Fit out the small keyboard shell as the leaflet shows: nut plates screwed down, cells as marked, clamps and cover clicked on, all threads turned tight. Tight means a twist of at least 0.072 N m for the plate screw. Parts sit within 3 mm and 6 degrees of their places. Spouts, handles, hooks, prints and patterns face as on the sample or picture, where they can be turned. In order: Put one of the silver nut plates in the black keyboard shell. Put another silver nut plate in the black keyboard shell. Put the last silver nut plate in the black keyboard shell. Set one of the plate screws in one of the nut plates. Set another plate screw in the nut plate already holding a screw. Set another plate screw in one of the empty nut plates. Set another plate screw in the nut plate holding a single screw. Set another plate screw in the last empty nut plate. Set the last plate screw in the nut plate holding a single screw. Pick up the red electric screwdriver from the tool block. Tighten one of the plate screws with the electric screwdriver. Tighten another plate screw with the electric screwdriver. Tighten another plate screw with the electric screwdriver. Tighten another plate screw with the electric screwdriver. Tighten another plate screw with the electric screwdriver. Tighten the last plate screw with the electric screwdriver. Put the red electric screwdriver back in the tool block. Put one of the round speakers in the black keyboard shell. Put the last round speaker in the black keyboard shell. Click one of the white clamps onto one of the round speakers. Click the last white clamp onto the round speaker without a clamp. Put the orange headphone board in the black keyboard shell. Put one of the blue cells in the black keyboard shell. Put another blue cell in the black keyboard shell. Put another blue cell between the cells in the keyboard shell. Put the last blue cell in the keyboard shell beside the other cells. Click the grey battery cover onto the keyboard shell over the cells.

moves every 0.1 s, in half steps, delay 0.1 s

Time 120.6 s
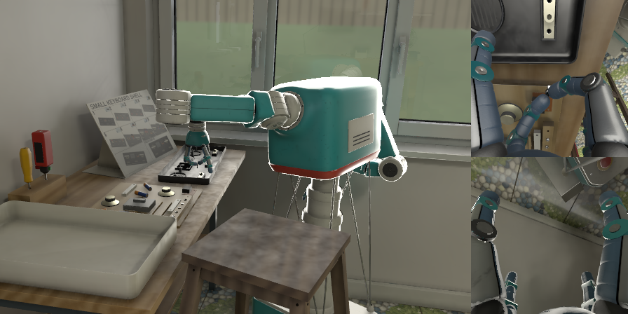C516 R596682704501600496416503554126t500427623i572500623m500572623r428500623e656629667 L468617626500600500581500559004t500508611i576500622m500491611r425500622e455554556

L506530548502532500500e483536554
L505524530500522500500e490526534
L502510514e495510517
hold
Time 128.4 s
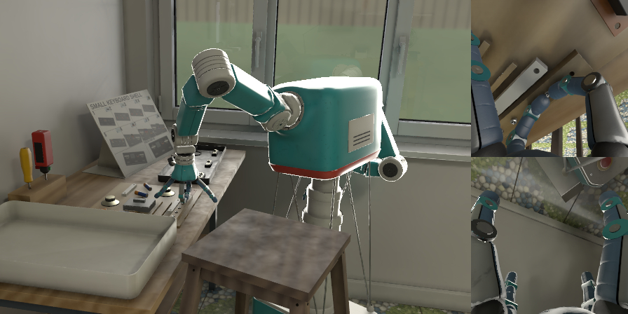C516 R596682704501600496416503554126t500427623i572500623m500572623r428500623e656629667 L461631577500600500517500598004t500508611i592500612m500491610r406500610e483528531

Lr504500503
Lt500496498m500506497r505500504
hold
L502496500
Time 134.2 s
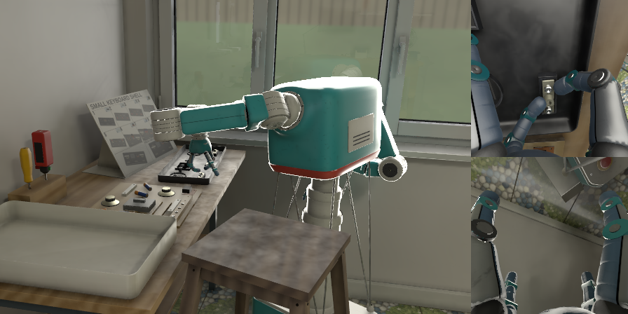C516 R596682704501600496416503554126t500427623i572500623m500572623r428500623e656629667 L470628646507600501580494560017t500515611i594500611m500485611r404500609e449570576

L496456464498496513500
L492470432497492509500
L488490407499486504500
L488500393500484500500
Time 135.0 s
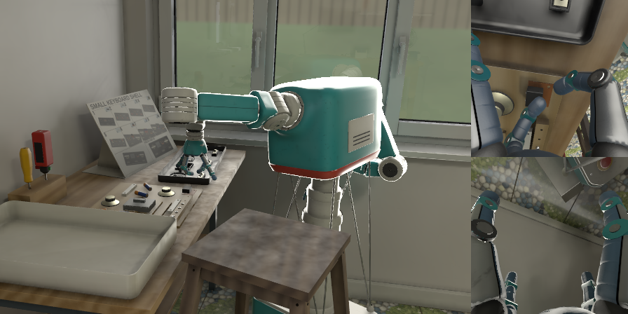C516 R596682704501600496416503554126t500427623i572500623m500572623r428500623e656629667 L465622612500600500569500572017t500515611i593500612m500485611r404500609e461551546

L486500393500484500500
L486502393500486500500i502500498
L486502395500486500500i502500498e577426475
L487500399498486500500i502500498
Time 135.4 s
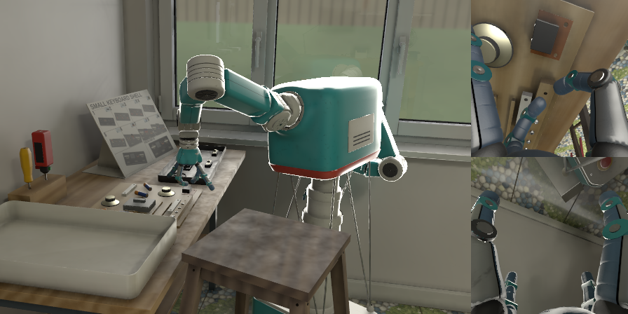C516 R596682704501600496416503554126t500427623i572500623m500572623r428500623e656629667 L463623589500600500561500579017t500515611i592500613m500485611r404500609e479531533

L486500405498486500500i502500498
L489500427500490500500
L493500450500494500500i504500497
L498500474
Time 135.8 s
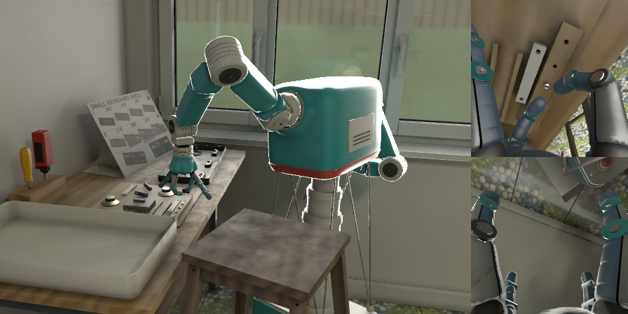C516 R596682704501600496416503554126t500427623i572500623m500572623r428500623e656629667 L460623572500600501554500584017t500515611i590500614m500485611r404500609e491520531

hold
L500498500500498500500i503500497
Li503500497
L500500500i503500497
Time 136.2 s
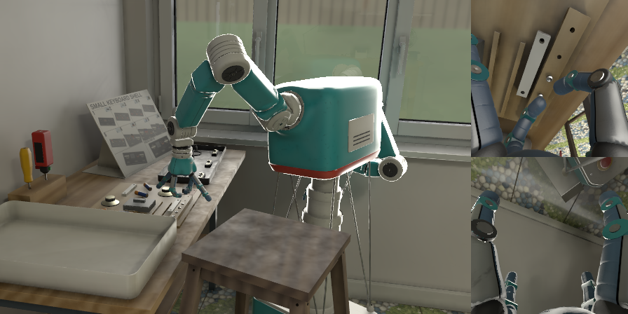C516 R596682704501600496416503554126t500427623i572500623m500572623r428500623e656629667 L460624570500600500553500585017t500515611i593500611m500485611r404500609e493519531

L500512500
L500524500
L500526500
L502524500
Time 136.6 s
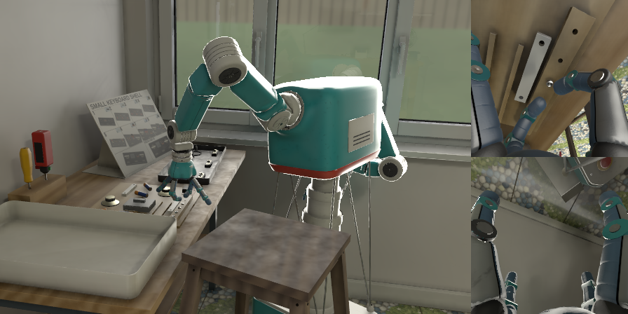C516 R596682704501600496416503554126t500427623i572500623m500572623r428500623e656629667 L460627570500600500553500585017t500515611i593500611m500485611r404500609e490520531

L502520500
L500514500
L500506500
hold
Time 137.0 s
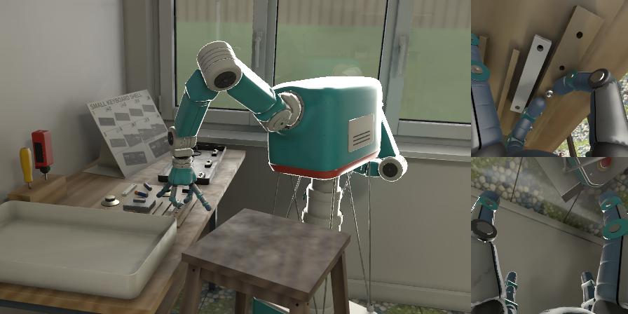C516 R596682704501600496416503554126t500427623i572500623m500572623r428500623e656629667 L460631570500600500553500585016t500515611i593500611m500485611r404500609e487523531

hold
Lt500495500m500504500
hold
Lm500504500
Lt500496501m500504501
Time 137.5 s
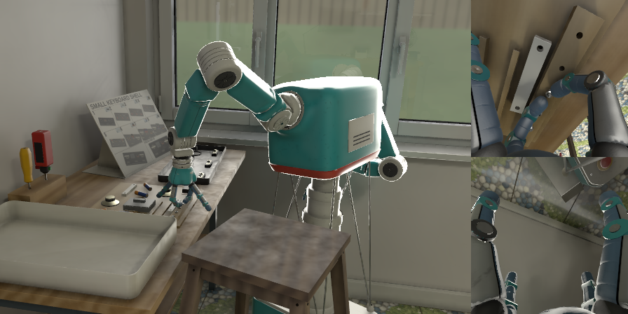C516 R596682704501600496416503554126t500427623i572500623m500572623r428500623e656629667 L460631570500600500553500585008t500510611i593500611m500489610r404500609e487523531

Lt500496501m500504501
Lt500499500m500500501
Lt500499498i502500498m500503497
Lt500498497i500500499m500505496r503500502
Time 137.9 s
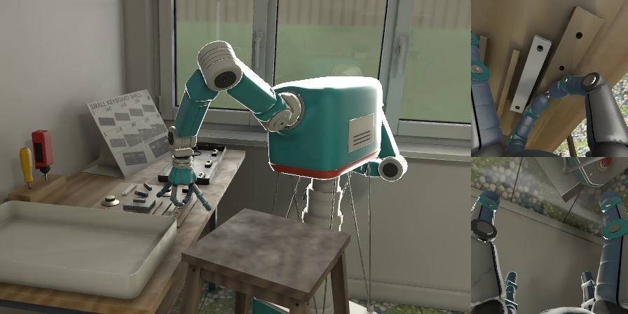C516 R596682704501600496416503554126t500427623i572500623m500572623r428500623e656629667 L460631570499600500553500585005t500509611i593500611m500490611r404500609e487523531

Lt500497498i499500501m500506497r504500503
Li499500501r504500503
Lr505500504
hold
Lm500505497r505500503
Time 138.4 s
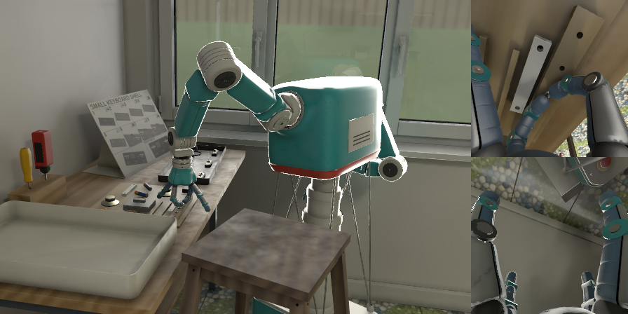C516 R596682704501600496416503554126t500427623i572500623m500572623r428500623e656629667 L460631570500600500553500585005t500509611i591500613m500491610r409500612e487523531

L500496500
L500488500
L500482500
L500480500t500496497i499500501m500506496r501500501
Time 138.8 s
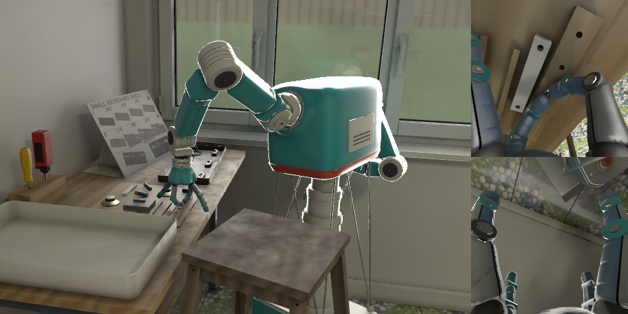C516 R596682704501600496416503554126t500427623i572500623m500572623r428500623e656629667 L460630570500600500553500585004t500508611i591500613m500491610r414500616e488522531

L500472500t500495497i498500502m500507496
L500460500t500494496i497500502m500507495r502500502
L502448514500504500500i497500502m500508495r504500503
L505442540500510500500t500493495i497500502m500510493r506500503
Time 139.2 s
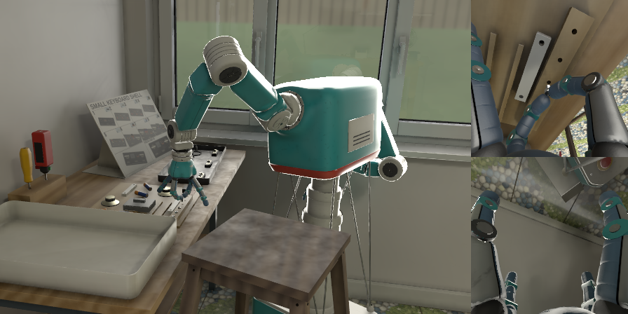C516 R596682704501600496416503554126t500427623i572500623m500572623r428500623e656629667 L460625570500600500553500585004t500508611i589500615m500491611r414500616e492519531

L508452568500516500500i495500503r505500503
L511476587500520498500i494500504r505500503
L513494599500524498500i495500503r505500502
L511498602500526500500t500493494i495500503r503500502
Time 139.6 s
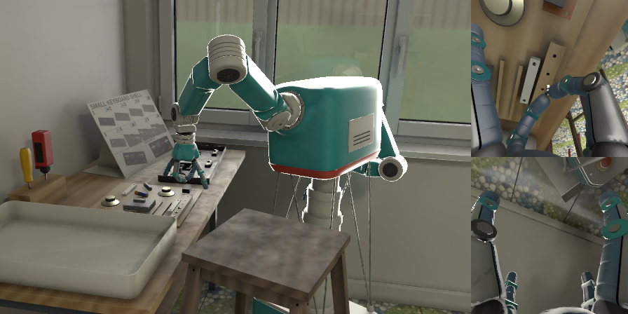C516 R596682704501600496416503554126t500427623i572500623m500572623r428500623e656629667 L462616583500600500562500579004t500508611i584500618m500491611r420500620e490521531

L514498603500524500500
L516498603502524500500r502500501
L513498601502524500500r501500500
L514498603500524500500e416590575
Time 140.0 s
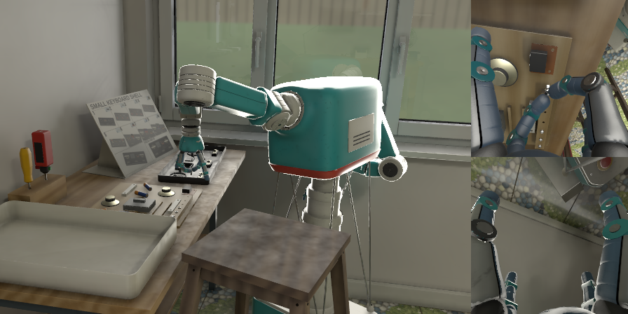C516 R596682704501600496416503554126t500427623i572500623m500572623r428500623e656629667 L465616608500600500577500564004t500508611i580500620m500491611r424500622e466544541

L514498603500526500500e423584596
L514498603500526502500e437572606
L515500601502524502500
L515500601500524500500
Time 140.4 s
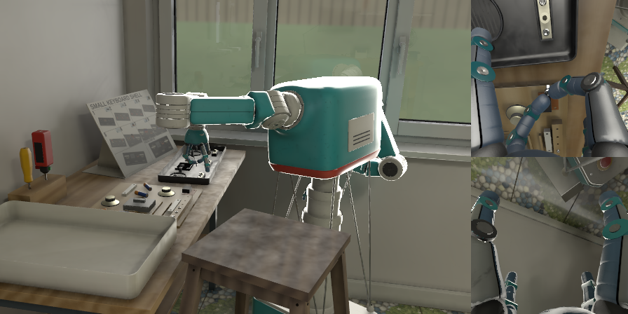C516 R596682704501600496416503554126t500427623i572500623m500572623r428500623e656628667 L467616627500600500586500551004t500508611i580500620m500491611r424500622e454557557

L513498601500524500500
L515498601500526500500
L515498601500526500500
L513502601502526500500
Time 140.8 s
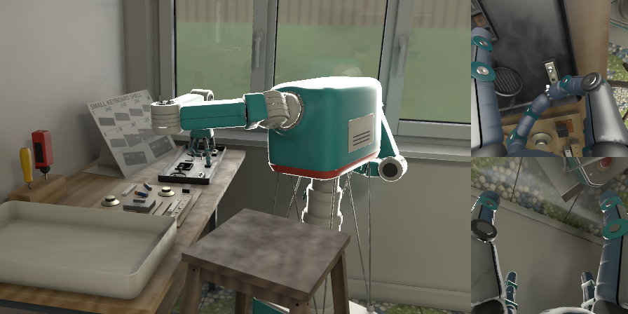C516 R596682704501600496416503554126t500427623i572500623m500572623r428500623e656629667 L470616649500600500594500534004t500508611i580500620m500491611r424500622e448566581

L513512597502524502500
L513524589502524502500
L510530571500520500500
L506530548500514500500
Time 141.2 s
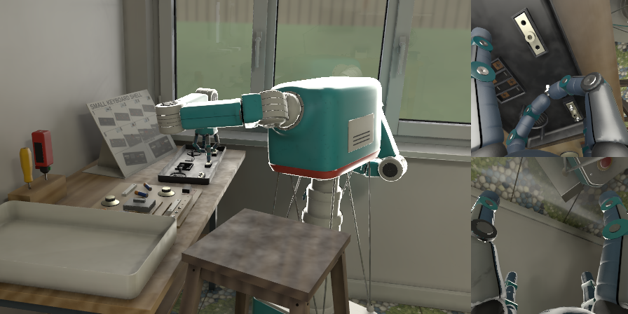C516 R596682704501600496416503554126t500427623i572500623m500572623r428500623e656629667 L473619671500600500599500516004t500508611i580500620m500491611r424500621e449571603

L504520524502508502500
L503508508502504500500
hold
L500498500500500500500
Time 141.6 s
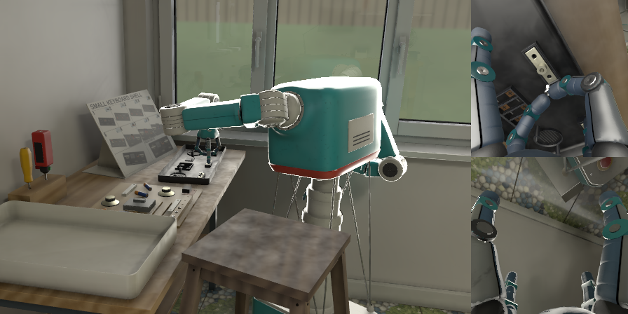C516 R596682704501600496416503554126t500427623i572500623m500572623r428500623e656629667 L474624677500600500600500508004t500508611i580500620m500491611r424500621e451574609

hold
hold
L500504498499500496500
L502512498497500492500
L502516498497500492500
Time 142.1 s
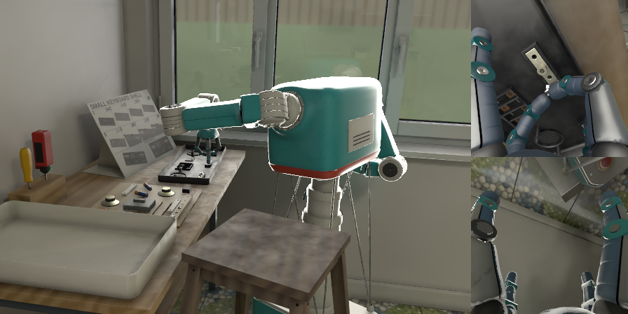C516 R596682704501600496416503554126t500427623i572500623m500572623r428500623e656629667 L474625677502600499600498508004t500508611i580500620m500491611r424500621e452574609

L502518498499500494500
L500514498499500496500
L500510500
L502508500
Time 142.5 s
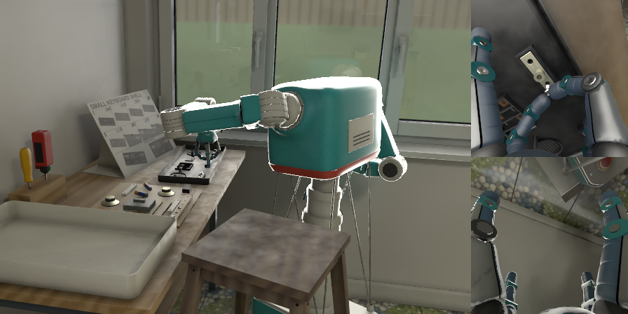C516 R596682704501600496416503554126t500427623i572500623m500572623r428500623e656629667 L474629677506600498599494508004t500508611i580500620m500491611r424500621e452576609

L502508500
hold
hold
hold
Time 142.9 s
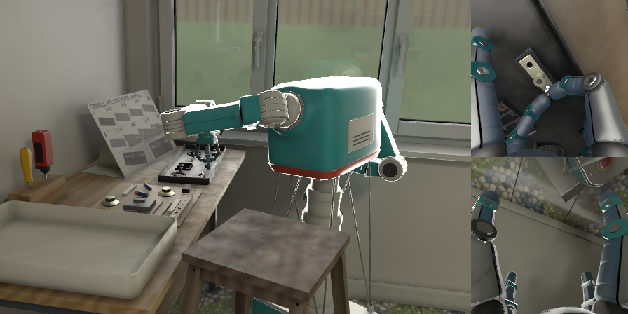C516 R596682704501600496416503554126t500427623i572500623m500572623r428500623e656629667 L474630677506600498599494508004t500508611i580500620m500491611r424500621e452577609

Lt500496497m500505497r501500500
Lt500500499m500501500r501500500
Lt500502500m500498500r499500500
Lt500503500m500497500r499500500
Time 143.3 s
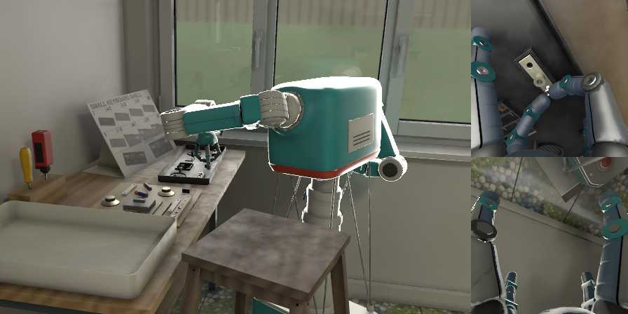C516 R596682704501600496416503554126t500427623i572500623m500572623r428500623e656629667 L474630677506600498599494508004t500508611i580500620m500491611r425500622e452577609

Lt500506500i502500499m500495500r497500499
Li509500494m500495500r489500494
Lt500504500i512500492r488500493
Li512500491r489500493
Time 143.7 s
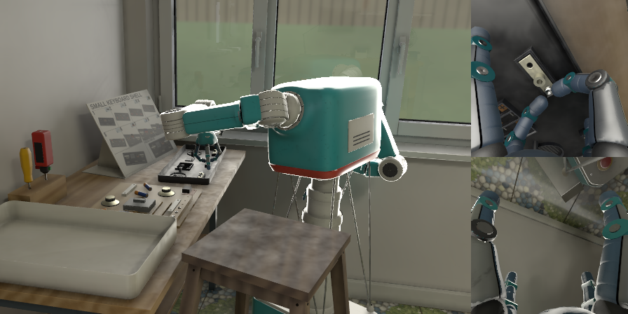C516 R596682704501600496416503554126t500427623i572500623m500572623r428500623e656629667 L474630677506600498599494508014t500514611i584500618m500486611r417500619e452577609

Li509500493r491500493
Lr492500494
Li503500497r494500495
hold
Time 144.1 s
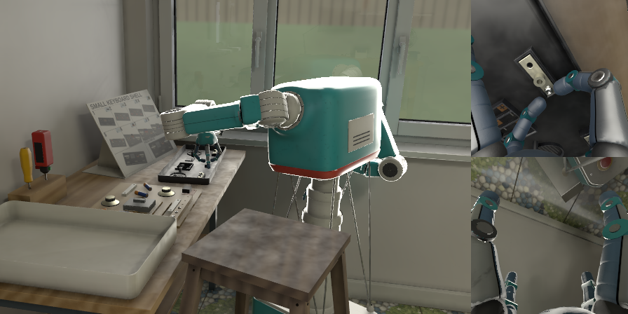C516 R596682704501600496416503554126t500427623i572500623m500572623r428500623e656629667 L474630677506600498599494508017t500515611i595500610m500485611r406500611e452577609

Li501500499
hold
hold
L500480498500500502500
L501462494501500506500
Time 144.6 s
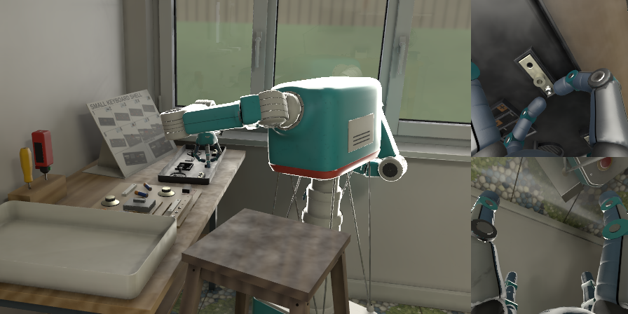C516 R596682704501600496416503554126t500427623i572500623m500572623r428500623e656629667 L474630677506600498599494508017t500515611i596500609m500485611r404500609e452577609

L498454476503496508500
L493458450503490508500
L490474420503484506500
L489492400500482502500
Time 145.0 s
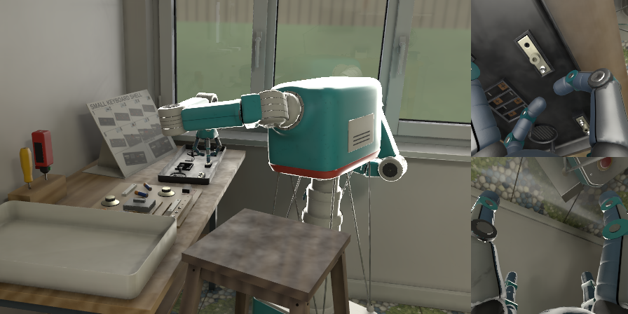C516 R596682704501600496416503554126t500427623i572500623m500572623r428500623e656629667 L473622672501600500599499512017t500515611i596500609m500485611r404500609e450572604

L486498393500480500500
L486500393500480500500
L488500393498480500500
L488500393498480498500
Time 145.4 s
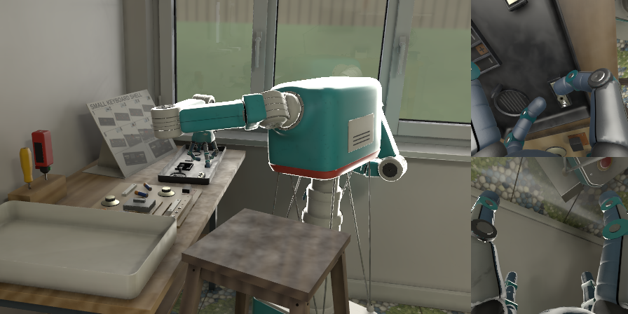C516 R596682704501600496416503554126t500427623i572500623m500572623r428500623e656629667 L470622649499600501597500526017t500515611i596500609m500485611r404500609e448569581

L486500393500480498500
L486500393500480500500
L486500393500480500500
L486500393500480500500
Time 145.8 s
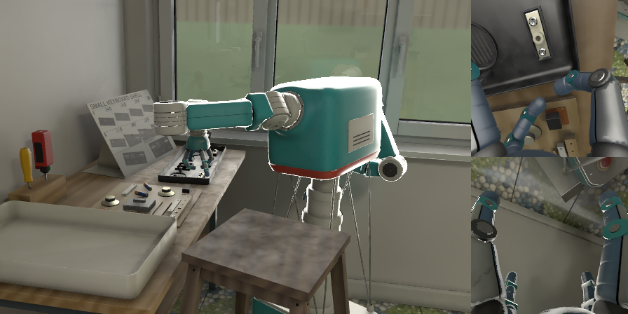C516 R596682704501600496416503554126t500427623i572500623m500572623r428500623e656629667 L467622626500600500592500540017t500515611i596500609m500485611r404500609e455560556

L485500391500480500500
L485500391500480500500
L485500391498480500500
L485500391498480500500
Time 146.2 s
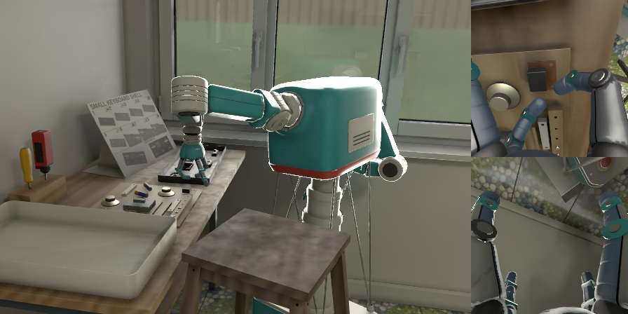C516 R596682704501600496416503554126t500427623i572500623m500572623r428500623e656629667 L464623600500600500584500555017t500515611i596500609m500485611r404500609e475535535

L486500393500480500500e578420480
L484500393500480500500
L484500395500482500500
L487500401498482500500
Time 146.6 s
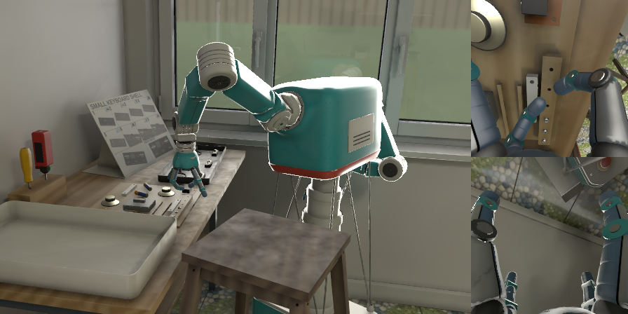C516 R596682704501600496416503554126t500427623i572500623m500572623r428500623e656629667 L461623579500600500576500565017t500515611i596500609m500485611r404500609e487522532

L491500424498486500500
L493500448500490500500
L496498474
hold
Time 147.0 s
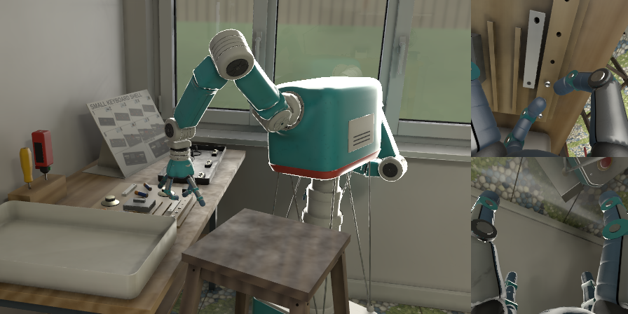C516 R596682704501600496416503554126t500427623i572500623m500572623r428500623e656629667 L459624563500600500568500573017t500515611i596500609m500485611r404500609e495516532

L500498500
hold
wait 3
L500498502
hold
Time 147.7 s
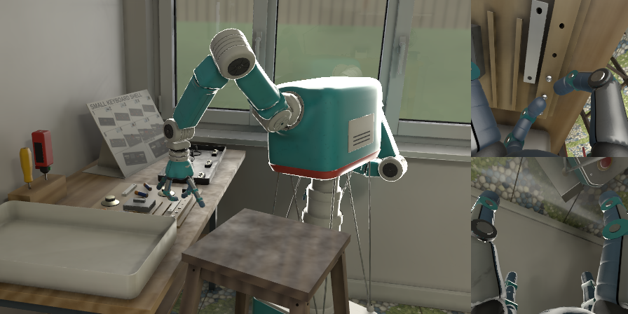C516 R596682704501600496416503554126t500427623i572500623m500572623r428500623e656629667 L459624562500600500568500573017t500515611i596500609m500485611r404500609e495516532

hold
hold
L500512500
L498526500
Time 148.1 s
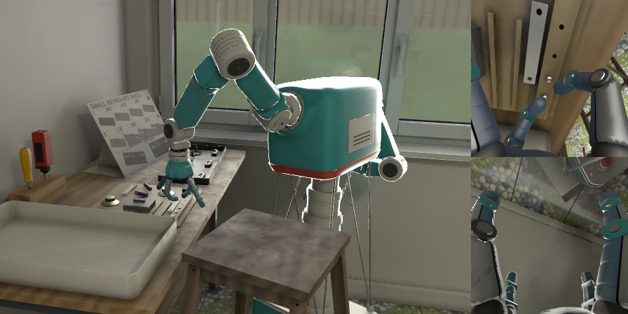C516 R596682704501600496416503554126t500427623i572500623m500572623r428500623e656629667 L459624562500600500568500573017t500515611i596500609m500485611r404500609e495516532

L500528498
L500524498
L500518500
L500514500
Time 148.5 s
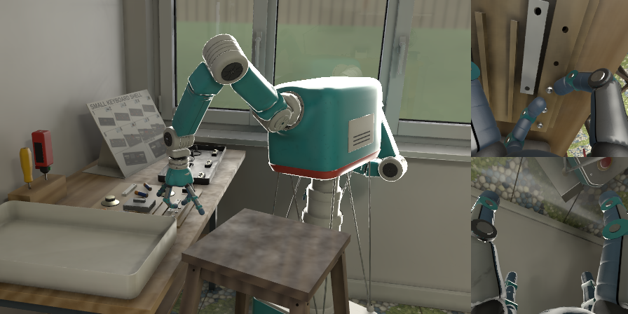C516 R596682704501600496416503554126t500427623i572500623m500572623r428500623e656629667 L458630562500600500568500573017t500515611i596500609m500485611r404500609e491519532

hold
L500500500
L500500500
Lm500499501
Lt500497501m500503501
Lt500496501m500504501
Lt500496501
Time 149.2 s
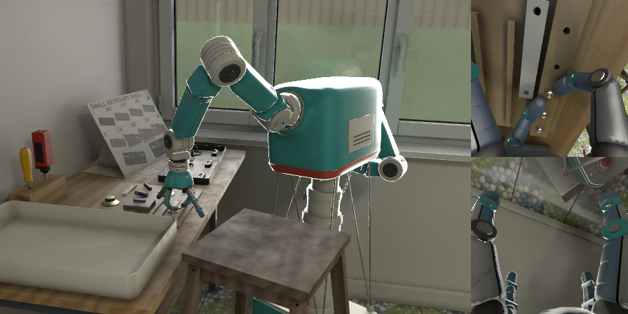C516 R596682704501600496416503554126t500427623i572500623m500572623r428500623e656629667 L458631562500600500568500573016t500515611i596500609m500486611r404500609e489520532

Lt500496500m500504500
Lt500496500m500505500
Lt500496500
Lt500500499m500501499
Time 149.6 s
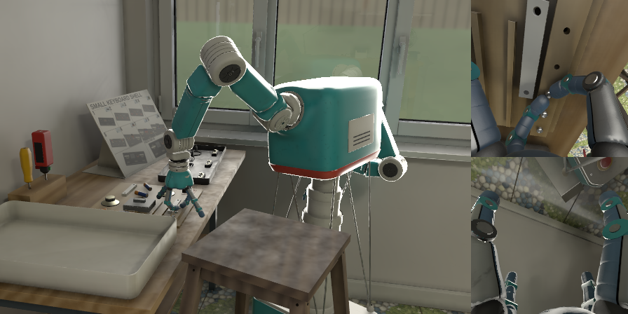C516 R596682704501600496416503554126t500427623i572500623m500572623r428500623e656629667 L458631562500600500568500573006t500509611i596500609m500490611r404500609e489520532

Lt500498497i497500502m500504496r503500502
Li496500503r505500504
Lt500497499i496500503m500505498r505500504
Lr504500503
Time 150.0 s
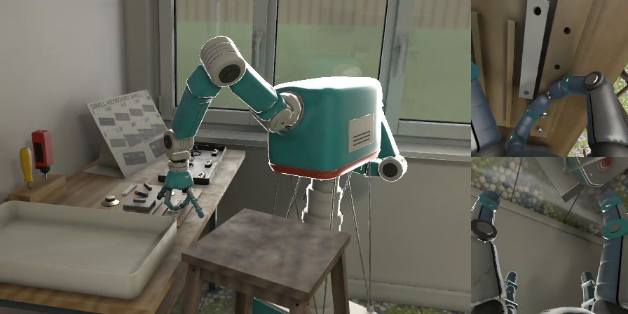C516 R596682704501600496416503554126t500427623i572500623m500572623r428500623e656629667 L458631562500600500568500573005t500509610i593500611m500491610r407500611e489520532

Li498500502m500505498r504500503
Lt500497498i498500502m500505497r504500503
L500498500i497500503r504500503
L500492500i495500503r504500503
L500484500t500496498i495500504m500506496
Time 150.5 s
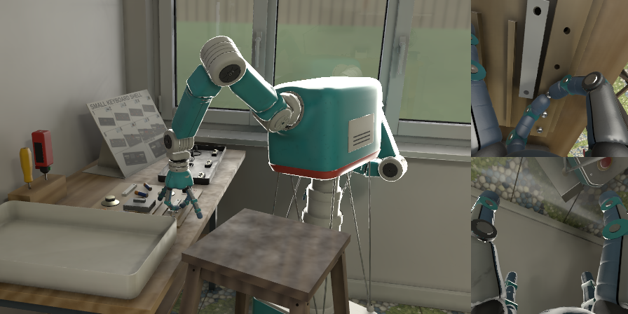C516 R596682704501600496416503554126t500427623i572500623m500572623r428500623e656629667 L458631562500600500568500573004t500509610i589500614m500491610r414500616e490520532

L500480500i496500503m500506496r503500502
L500478500t500495497i495500503m500507495r503500502
L500466500t500494496i498500501m500508495r503500502
L501452504i498500501m500509494r503500502
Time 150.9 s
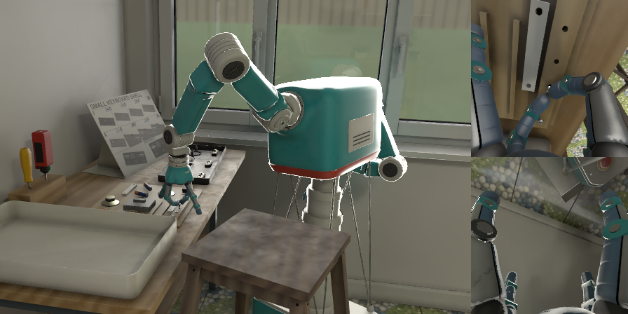C516 R596682704501600496416503554126t500427623i572500623m500572623r428500623e656629667 L458627562500600500568500573004t500508611i584500618m500491610r416500618e492518532

L503442528500504500500t500493495i496500502m500510493r503500501
L508446557500510500500
L510466583500514500500i495500502r503500501
L513486599500516498500i496500502r504500502
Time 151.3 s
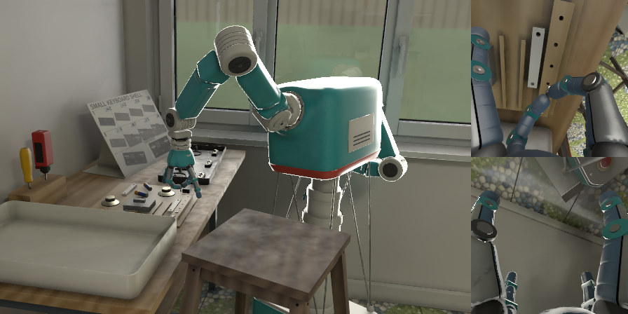C516 R596682704501600496416503554126t500427623i572500623m500572623r428500623e656629667 L460616573499600500572500569004t500508611i580500620m500491611r420500620e495515533

L514498607500518498500i496500502r504500502
L514500607500518500500
L514498605502518500500
L514498605502518500500
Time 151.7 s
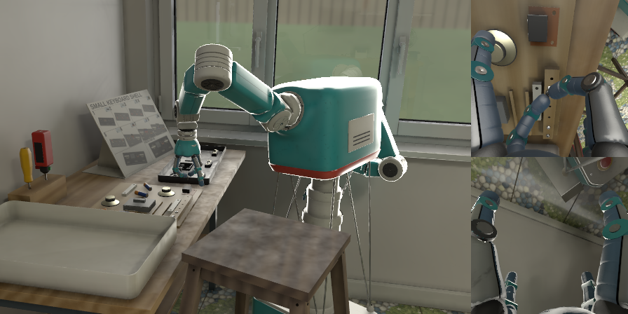C516 R596682704501600496416503554126t500427623i572500623m500572623r428500623e656629667 L462616593500600499580500560004t500508611i576500622m500491611r424500621e483524533

L514498607500518500500
L514498607500518500500e407618571
L514498607500518500500
L516498607500518500500
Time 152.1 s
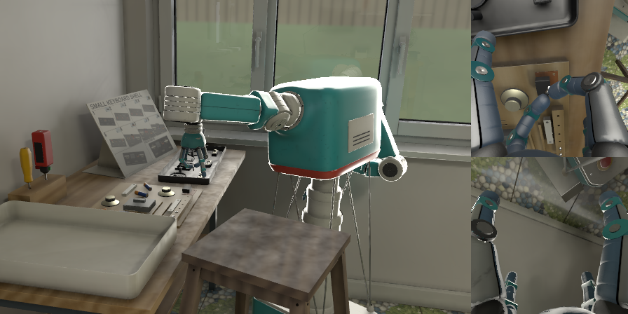C516 R596682704501600496416503554126t500427623i572500623m500572623r428500623e656629667 L466616619500600500588500547004t500508611i576500622m500491611r424500622e459554548

L516498605500518500500
L516498605502518500500
L516498605502518502500
L516498605500518502500
